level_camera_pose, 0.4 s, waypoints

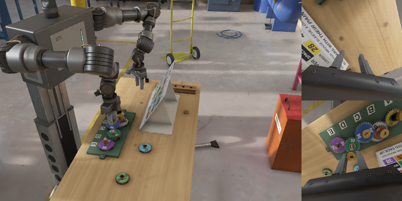R -210 850 1072, 0 100 0, 40 0 92, 28. L -92 895 1474, 0 100 0, -55 0 83, 44. Base. Camera 988, -1 56 83, 100 2 0
R447713518500600500540500592028 L477724619500600500445500583044 B500500500

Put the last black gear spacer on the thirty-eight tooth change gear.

R447714519500600500538500593001 L481727644501600500414501552044 B500500499
